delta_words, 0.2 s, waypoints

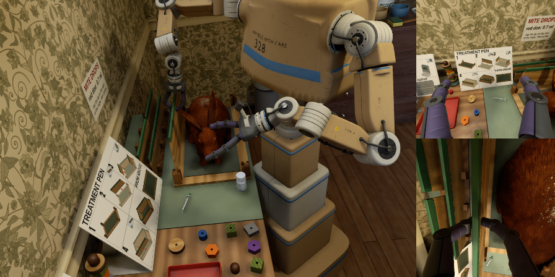R -234 791 1258, -11 99 0, 99 11 3, 2, tips 0 -22 144, 0 -4 142. L -62 607 773, -92 37 8, 9 0 100, 126, tips 0 75 146, 0 -74 147. Base. Camera 984, -7 61 79, 99 12 0

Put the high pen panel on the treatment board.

R down 5 near 4 tipaway 0 close 2t500526488i500468474 L right 0 tipaway 0 B500500500
